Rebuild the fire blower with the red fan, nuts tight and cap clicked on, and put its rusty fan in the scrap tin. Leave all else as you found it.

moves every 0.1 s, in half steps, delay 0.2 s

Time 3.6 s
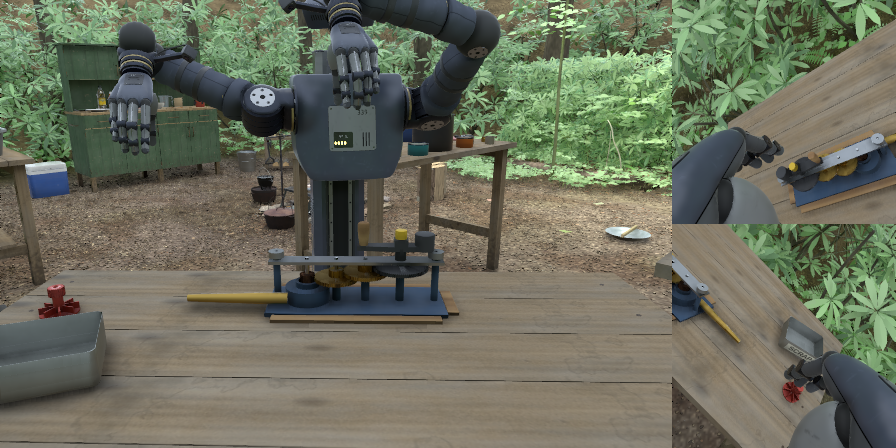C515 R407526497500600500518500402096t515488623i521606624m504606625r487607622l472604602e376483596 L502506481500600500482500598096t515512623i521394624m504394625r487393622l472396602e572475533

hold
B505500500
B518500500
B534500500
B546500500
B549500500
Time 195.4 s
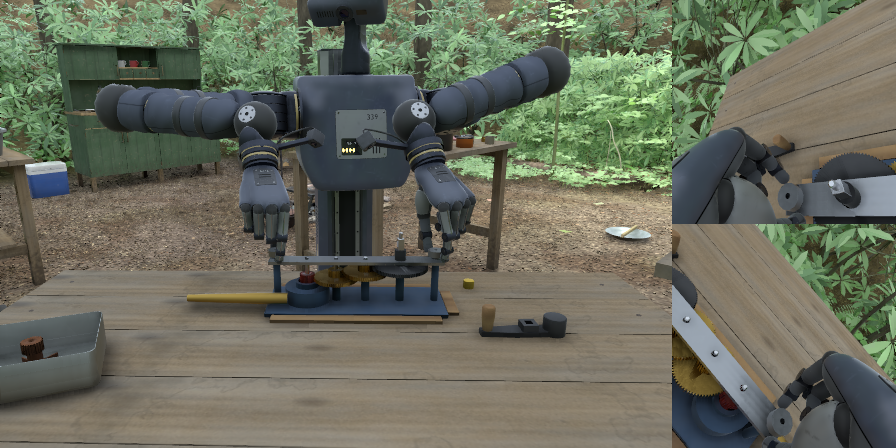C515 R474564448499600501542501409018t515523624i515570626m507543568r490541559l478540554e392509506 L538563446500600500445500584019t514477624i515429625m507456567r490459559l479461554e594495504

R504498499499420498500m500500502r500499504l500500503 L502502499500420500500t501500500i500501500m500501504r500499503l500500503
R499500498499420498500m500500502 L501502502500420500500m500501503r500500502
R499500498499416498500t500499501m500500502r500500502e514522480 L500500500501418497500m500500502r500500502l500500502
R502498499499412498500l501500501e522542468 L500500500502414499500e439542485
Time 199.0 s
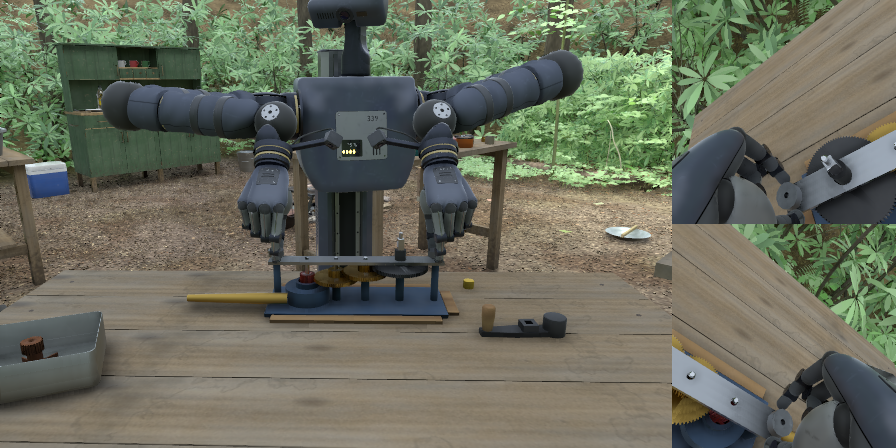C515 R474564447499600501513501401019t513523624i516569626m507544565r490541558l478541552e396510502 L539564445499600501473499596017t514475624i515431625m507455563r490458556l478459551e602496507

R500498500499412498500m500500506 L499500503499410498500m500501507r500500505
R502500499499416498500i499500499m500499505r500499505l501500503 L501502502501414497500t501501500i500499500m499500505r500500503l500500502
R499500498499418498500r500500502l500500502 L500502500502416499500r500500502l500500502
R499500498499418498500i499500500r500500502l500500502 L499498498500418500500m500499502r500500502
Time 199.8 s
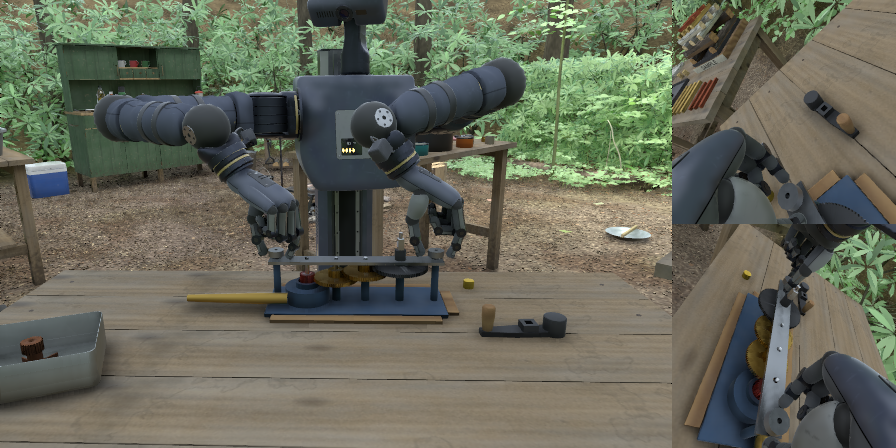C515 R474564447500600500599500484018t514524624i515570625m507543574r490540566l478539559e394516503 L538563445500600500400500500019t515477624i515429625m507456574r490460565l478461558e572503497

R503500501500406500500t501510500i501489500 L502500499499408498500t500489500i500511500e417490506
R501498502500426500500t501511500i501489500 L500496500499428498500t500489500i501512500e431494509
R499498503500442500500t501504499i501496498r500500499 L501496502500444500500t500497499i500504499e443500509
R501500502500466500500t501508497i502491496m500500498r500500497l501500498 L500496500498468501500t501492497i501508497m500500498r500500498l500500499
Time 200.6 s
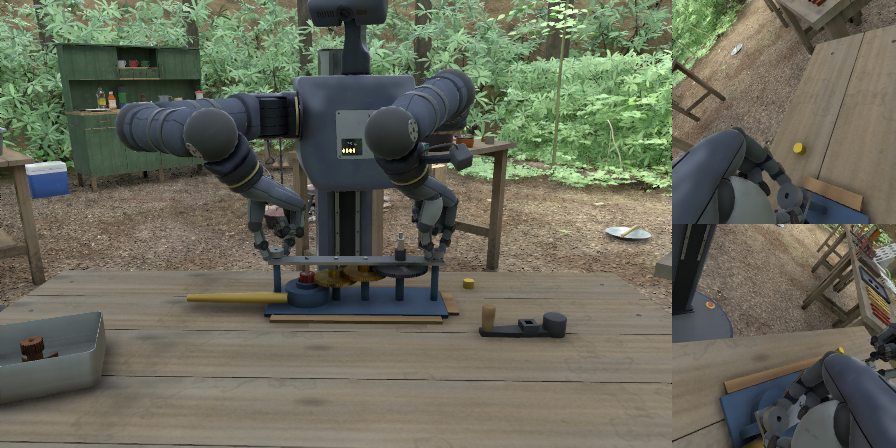C515 R474564447500600500579500561009t515529624i515563625m507543571r490540563l479539557e408518490 L538564445500600500432501427009t514470624i515436625m507456571r490460563l479460557e552505498

Rm500500497r500500497l500500498 Lm500500497r500500497l501499498
Rm500500497r500500497l500500498 L501496502m500500497r500500497l500500498
L499496503m500500497r500499497l500500498
Ri503485495m500500497r500501498l500501498
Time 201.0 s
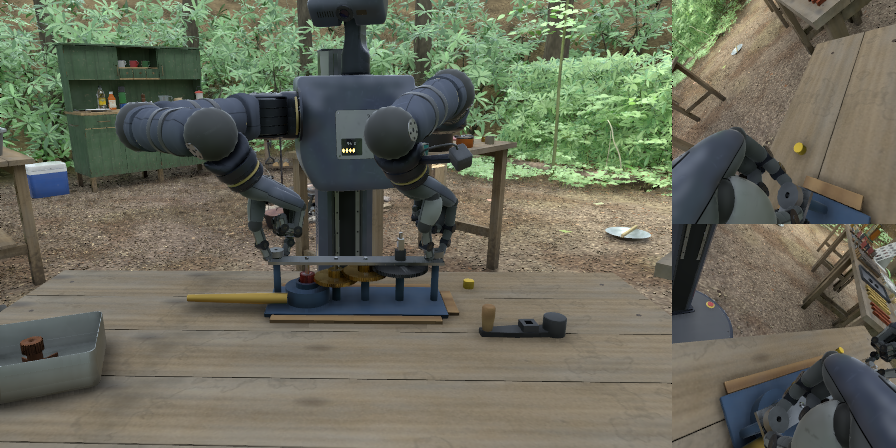C515 R474564447500600500579500561009t515529624i515563625m507544567r490540560l479539554e408517490 L538564446500600500431500427009t515469624i516436625m507456567r490460560l479460554e552505498

Rt501513496i502487496m500500497r500501498 Lm500500497r500499498l500499498
Rt501508498i501493498l500501498
Rt501509497i501491497m500501498r500501499
R501498502500516500500t501506498i501494498l500501499 L501496502500518500500m500499499r499499499l500499499
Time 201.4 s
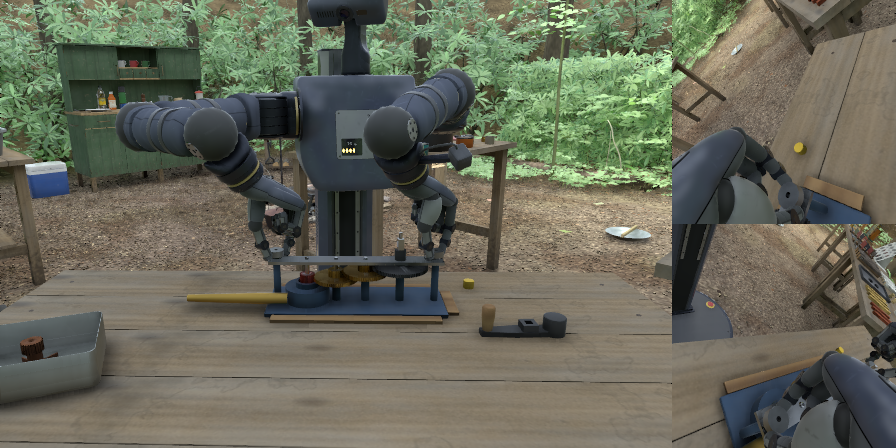C515 R474564447500600500579500561010t515529624i515563625m507544564r490541557l478540552e408517490 L538564446500600500431500427009t515469624i516436625m507456564r490459557l479459552e552504498

R500500500500548500500r499502499 L501498502500548500500e532470501
R498498501500578500500i501495499m500500501 L501498502500578500500e559468499
R499498503500600500500t501508498i501494498 L501496502501600502500e582476497
R501500502500606500500t502510498i501491498 L500496500501606502500e591492498
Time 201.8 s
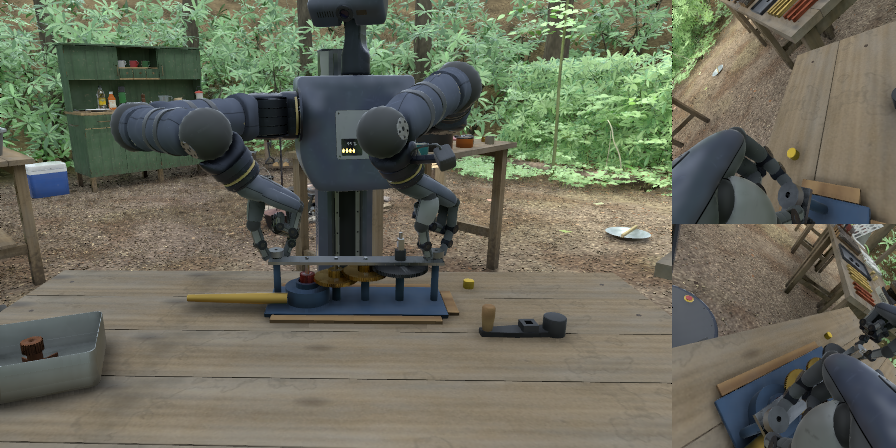C515 R474564447500600500594500533011t514529624i515564625m507545563r490542556l478541551e402517495 L538564446501600501412501453009t516469624i516436625m507455563r490458556l478458551e558500498

R501498502500600500500t502511497i501490497m500501499 L500496500498598501500e584496500
R501498502497594499500t503513497i501489497 L500496500498592501500
R501500502497588499500t504515496i502487496 L499496498498588501500
R503498501499586498500t504516496i502486496 L498496501500584500500e566482516
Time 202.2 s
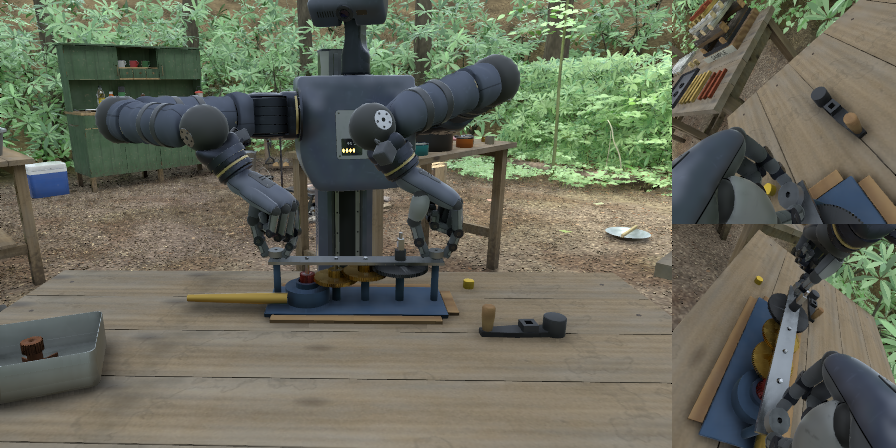C515 R474564447499600501592501461010t513529624i515563625m507545563r490543556l478541551e391514506 L538564446500600501403500524009t516469624i516436625m507455563r490458556l478458551e576497499

R503500501500586500500e500502500 L498496501501584502500
R503500501500588500500 L500498500501586502500
R503500501500590500500t505516495 L498496501499590503500
R503500501501598502500 L498496501501598502500
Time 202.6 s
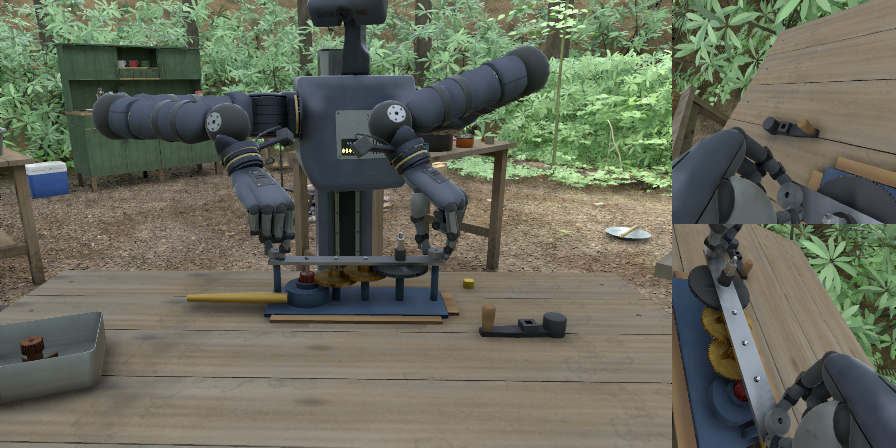C515 R474564447500600501551501414010t513529624i515562625m507545562r490543556l478541551e390514507 L538564446500600501436500577009t515469624i516436625m507455563r490458556l478458551e591494503

R504500499501608502500 L498498501501606502500
R504500499499606503500e573490427 L498498501501604502500
R504498500499598503500 L498498501499598503500
R502498499499590503500 L498498501499590503500
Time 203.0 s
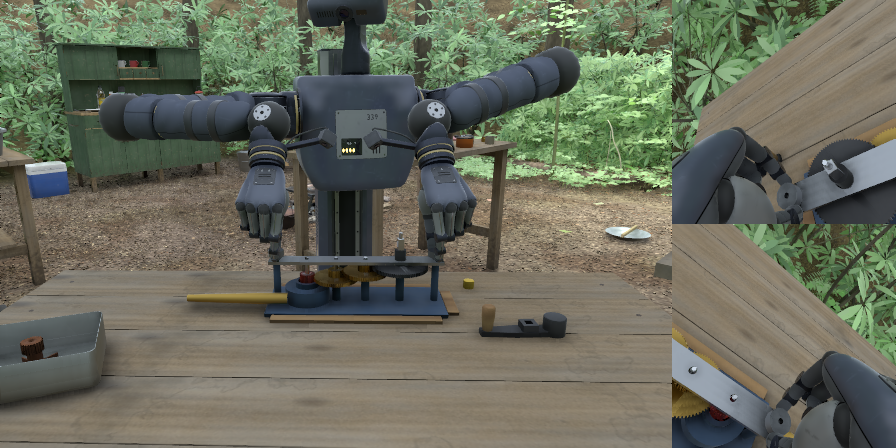C515 R474564447501600501480501402010t512529624i515563625m507545562r490543556l478541551e401513496 L539564446501600501505499600009t515469624i516436625m507455563r490458556l478458551e608496510

R504500499501584502500t507516495e571486450 L498498501501582502500
R504500499501560502500t504510497i501491497e560452467 L496496501501560502500t502490498i501511497
R502498499501502502500t501502500i500498500e516444498 L496496501501504502500t500498499i500503499
R502498499501450502500t500499500i500501500e469470525 L498498501500450500500t500501500i500499500
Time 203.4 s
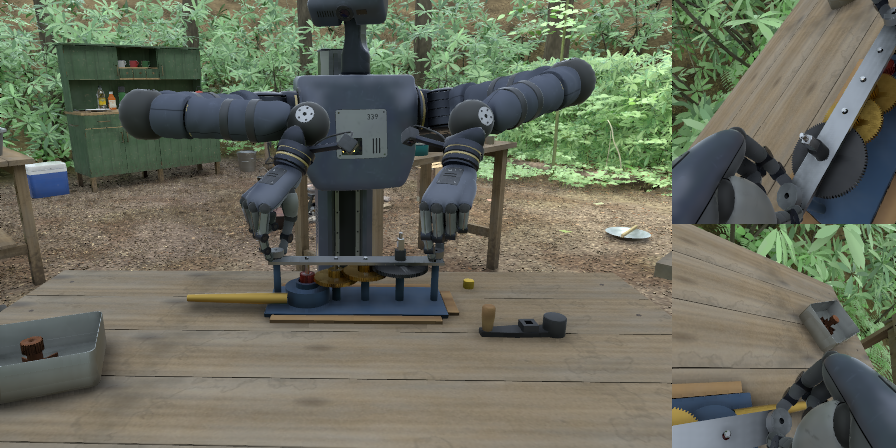C515 R474564447501600500430500429009t513530623i515563625m507545562r490543556l478541551e414509487 L538564446500600501558499581009t515470624i516436625m507455563r490458556l478458551e615501514

R498498501502420499500t500497500i500501500 L497498503499418498500t500501499i500497500e468478484
R496500501502408499500t499496500i500502500 L498500501499408498500t501502500i501496500
R498500501500402500500t499496500i500504500m500500501r500500501l500500501 L502502499499400498500t501503500i501497500
R500500500500396500500t501496500m500499505r500500503l500500503 L504502499501396497500i500497500
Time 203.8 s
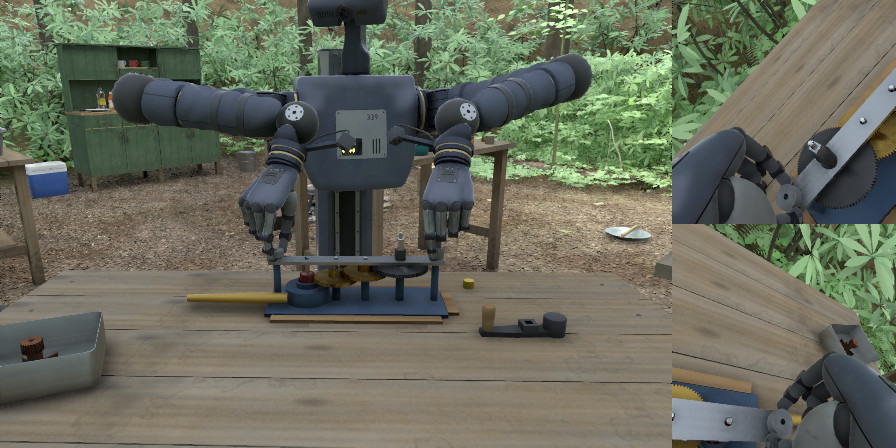C515 R474564447500600501472501404015t513526624i515566626m507545562r490543556l478541551e404506495 L538563446499600501513500599013t515472624i516432625m507455563r490458556l478458551e610497511

R500498500499398498500t502498501m500498507r500499503l500499503 L500500500501398497500t500503500i499499500m500501505r500502503l500500502
R497498499499406498500m499498508r500498506l501498505 L498500501499406498500m500502507r500502506l501502505
R497500499499414498500m499500503l501498504 L501502502501412497500t500502501i499500500m500502507r500500505l500501503
R500500500499418498500t501500500m500500502r500500504l500500503 L503502501501416497500m499500506r500500503l501502505
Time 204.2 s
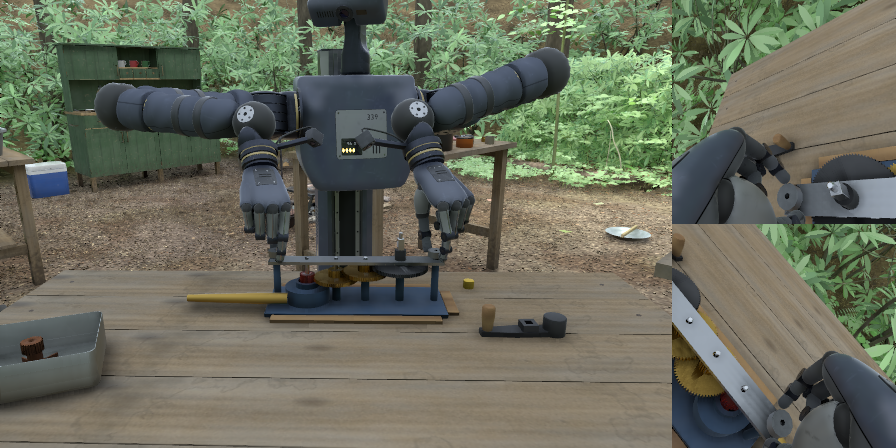C515 R474564447500600501543501410019t514523624i515570626m507543570r490541560l478540555e392510506 L538563446499600500444500583017t515475624i516430625m507456567r490460559l478459553e594496504

R501500497499418498500m500500502r500500502l500500502 L502500499501418497500r500500502
R499500498499418498500m500500502r500500502 L500500500500420500500m500500502r500500502
R499498498500416500500m500500502l501500501 L500500500500418500500m500500502r500500502l500500502
R500500500500414500500m500501502r500500501l501500501e526526467 L500500500500414500500r500500502e439540485
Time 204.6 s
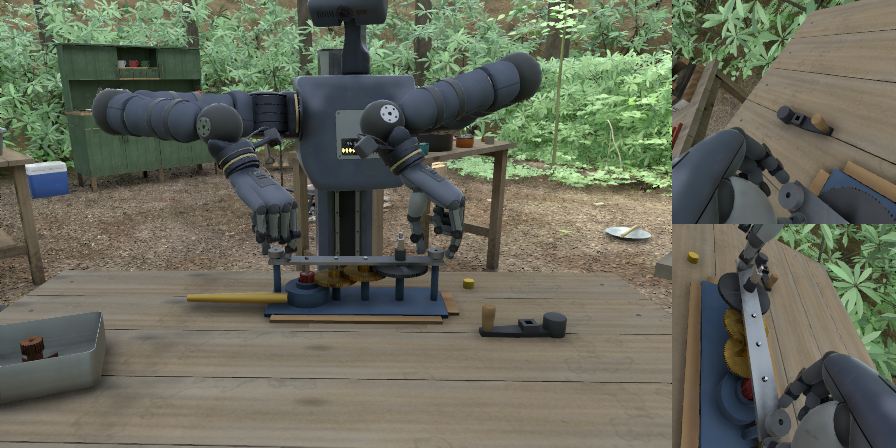C515 R474564447500600500587500450019t515523624i515570626m506543572r490541565l478539558e390512507 L538563446500600500406500535018t515476625i515430625m506457573r490460563l479461558e580499499

R503500501500406500500 L500502500502408499500m500499501r500500502
R501502502500396500500 L503504501502398499500e419514494
R502498499499400498500t500509500i500490500 L503502501501402497500t500490500i500509500e414490505
R500498500499418498500t500503499i500496499 L502496499499420498500t500496499i500503499e424488509
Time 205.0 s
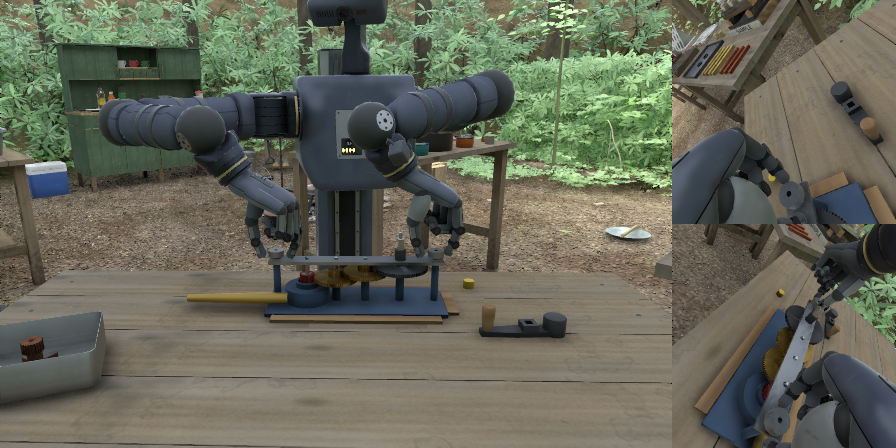C515 R474564447499600500599500516019t515523624i515570626m506544574r490541566l479539559e398517498 L538564446500600501405500468018t515476625i515430625m506457574r490460566l478461559e565505497

R501500502500438500500t500502500i500497500 L500496500500440500500t500498500i500502500e438498511
R501500502501486502500t500502499i501495499 L500496500498488501500t500499499i500505500
R500498500499542503500t501508499i502490498m500500498r500500499l500500499 L500498500498542501500t501500500i500504500e526470501
R498498501498584501500t501509498i501490497m500500497r500500497l500500497 L503500501501584502500t500498499i500502499e565470497
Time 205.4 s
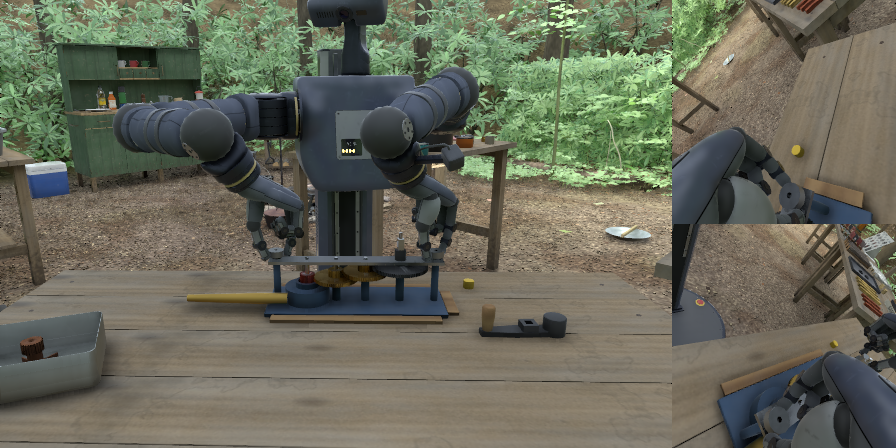C515 R474564447500600501584499554012t515527624i515565626m506544574r490541566l479539559e407518491 L538564446500600501425501433012t515472625i515434626m506456574r490460566l478461559e553503498

R499498503500604500500t501509498i501489497m500500497 L500498500501604502500t501490498i501507498m500500498r500500499l500500499e586484495
R499500503500606500500t503511498i501488497m500500497r500500497l501501497 L498498501501604502500t501485496i502513496m500500497r500500497l501500497e591500498
R501498502500600500500t504512497i502487496m500500497r500500497 L498498501498596501500t501483495i503516494m500500497
R501498502499592498500t505514496i503486495m500500497l501501498 L500498500498590501500i503517494m500500497r500500497l501499497
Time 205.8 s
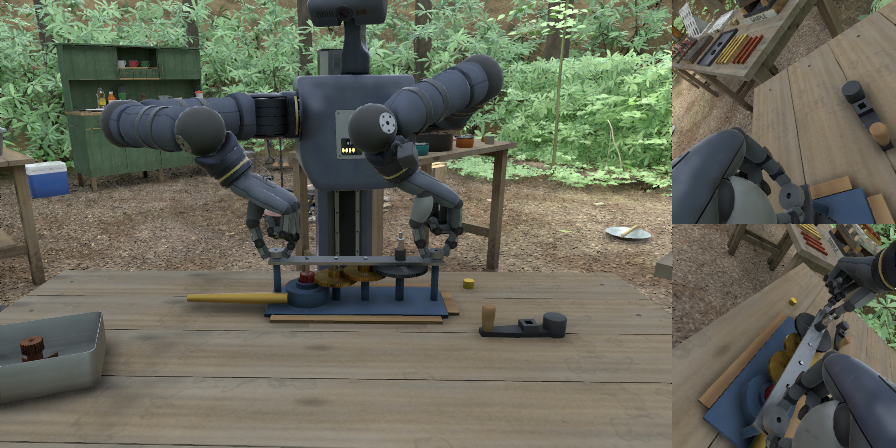C515 R474564447499600501599501490010t513529624i515562625m507544571r490541562l479540556e395516502 L538564446500600501400500495009t516470624i515436625m506456573r490460565l479461558e569499498

R501498504497586499500t505516495i503485494m500500497r500500497l500500498 L498498501498586501500t500490497i502512496m500500497r500500497
R502500506497584499500t505517495i502484495m500500497l500500498 L498498501501582502500t500495499i501507498m500500497l500500498e569494512
R504500505500584500500m500500497r500501497l500500498 L500498500501582502500i501509498m500500497r500500497l500500498
R506498504500586500500m500500497l500501498 L500498500501584502500t501493498i502511497m500500497l500500498
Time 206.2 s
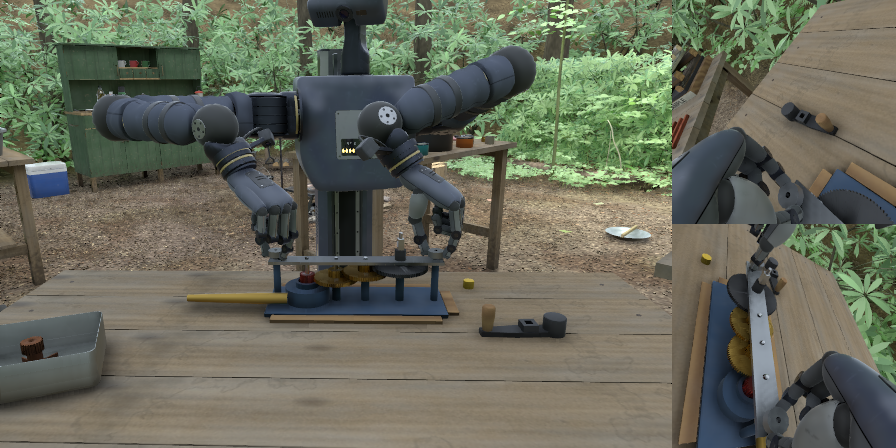C515 R473564447499600500574501432009t513529624i516562625m507544567r490541559l479540553e390514508 L538564446500600501417500556009t515469624i515435625m507456569r490460561l479460555e584495501

R505498502499588498500 L498500501498586501500t500495499i501508498m500500497r500499497l500499498
R505498502497598499500t507516495m500501498r500501499l500501499 L498500501499596503500m500500497l500499498
R507498502498606501500 L498500501501606502500t501495499
R507498502498604501500e572488430 L501500502501604502500m500499498r500499499l500499499
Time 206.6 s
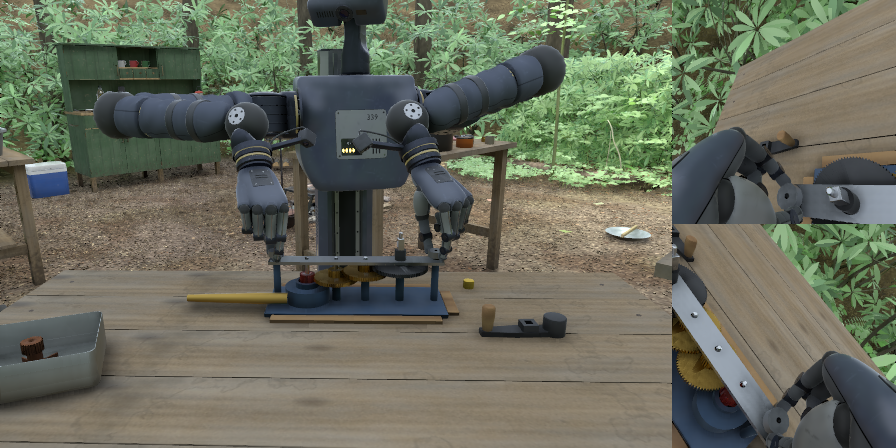C515 R473564447500600501517501401009t513529624i515562625m507545564r490542557l478542551e394513503 L538564446500600500469500595009t514470624i515435625m507456565r490459558l478459552e600495506

R507498502498598501500r499501499 L501500502501596502500
R506498500498590501500 L501500502501590502500r500498499
R508498499500584500500e573480451 L500500500501582502500t502493498i502510498
R508498499500568500500e561464464 L500500500499566503500e517526506
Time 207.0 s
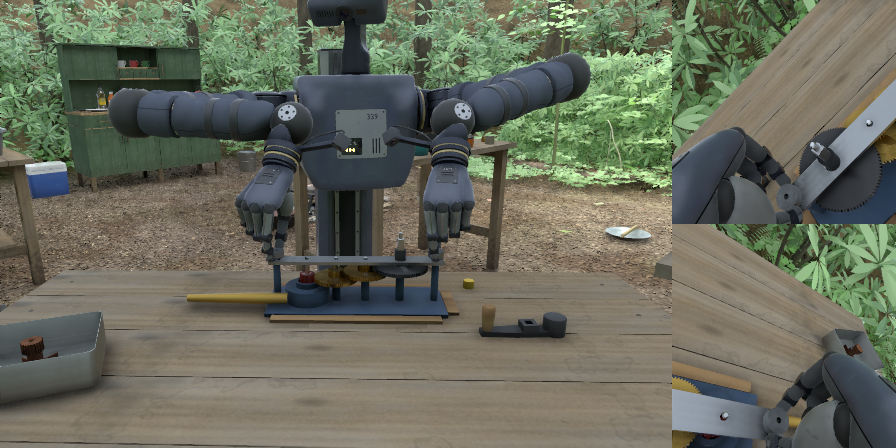C515 R473564448500600500448500415010t513529624i515562626m507545563r490543556l478542551e408512490 L538564446501600501539499592010t514470624i515435625m507455563r490458557l478458551e613499513

R507498497498536501500e538470481 L500498500498536501500t501494498i501507498
Re512490493 L500500500498512501500
L498500501500502500500t501491498i501508498
Lt502489497i502510497
